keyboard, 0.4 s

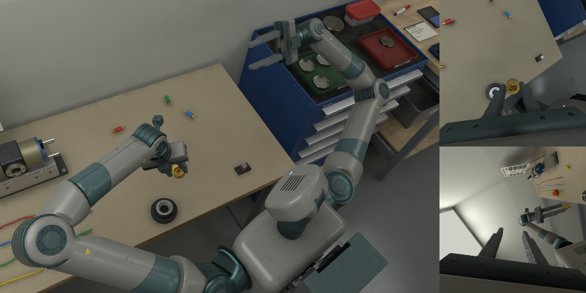R 223 833 889, -78 -7 -62, 30 83 -47, 54. L 37 1111 649, 32 92 23, 93 -35 13, 39. Camera 1316, 13 82 56, 99 -15 0

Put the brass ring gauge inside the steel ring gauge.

L> a18 f74 s31 k9 e1 j12 x10
